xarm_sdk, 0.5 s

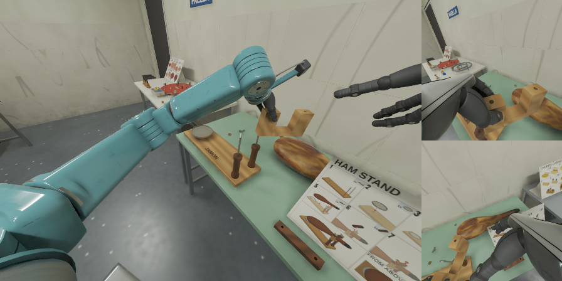R 523 -118 496, 50 56 -67, 36 -83 -42, 96, tips 15 -12 123, 21 106 124, 4 106 125. L 608 45 402, 31 -48 -82, -85 -53 -1, 26, tips 14 -26 124, 20 -66 125, 4 -67 125. Base. Head 26 37. Camera 147 38 616, 72 35 -61, 43 -90 0
right.set_servo_cartesian([523.3, -118.0, 495.7, -147.5, -37.8, 2.0])
right.set_gripper_position(850)
right.move_thumb(15.0, -12.0, 123.1)
right.move_index(21.2, 105.6, 124.3)
right.move_middle(4.0, 106.3, 125.3)
left.set_servo_cartesian([608.2, 45.4, 401.7, -179.4, -35.2, -58.2])
left.set_gripper_position(228)
left.move_thumb(14.2, -25.7, 124.1)
left.move_index(19.6, -66.3, 125.1)
left.move_middle(3.5, -66.7, 124.9)
base.move(0.0, 0.0, 0.0)
head.move(25.8, 37.2)

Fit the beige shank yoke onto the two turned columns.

right.set_servo_cartesian([523.0, -118.0, 495.9, -147.5, -37.9, 2.0])
left.set_servo_cartesian([613.5, 66.5, 399.1, -179.0, -36.3, -52.0])
left.set_gripper_position(99)
left.move_thumb(18.4, -57.8, 112.0)
left.move_index(19.8, -44.7, 117.3)
left.move_middle(4.2, -55.4, 121.0)
base.move(0.1, 0.3, 0.0)
head.move(25.7, 37.2)
